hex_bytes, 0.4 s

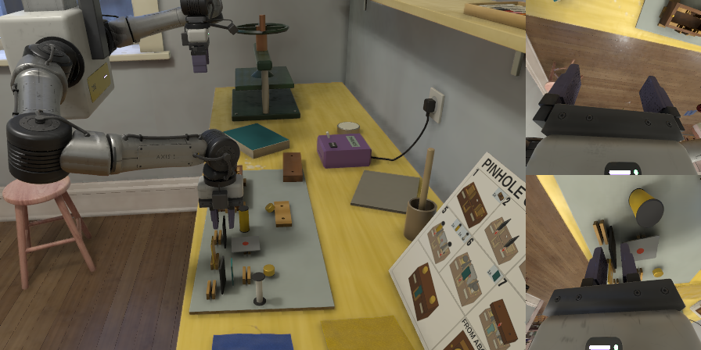R -104 534 823, 0 100 0, 100 0 3, 24. L -189 286 1284, 0 100 0, 6 0 -100, 94. Base. Camera 607, -1 46 89, 100 3 0

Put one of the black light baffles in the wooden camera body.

7FF802805800800800FFF800800800800800800000800800800
